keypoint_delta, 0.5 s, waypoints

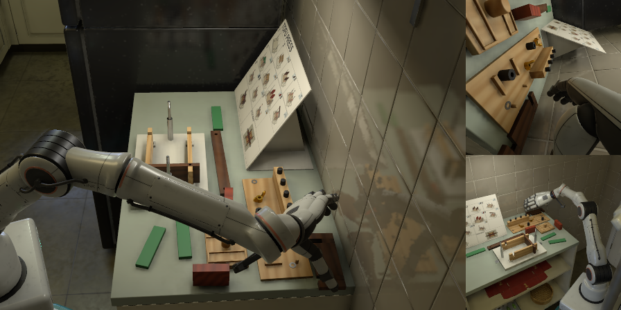R 245 893 789, 68 73 4, -1 -5 100, 136, tips 22 -34 164, 30 167 165, 6 167 166, -18 167 161, -40 162 135. Base. Camera 950, 2 62 78, 100 -3 0

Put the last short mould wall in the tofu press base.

R491526505t499500499i500500500m500500500r500501499l500502498 B500500500
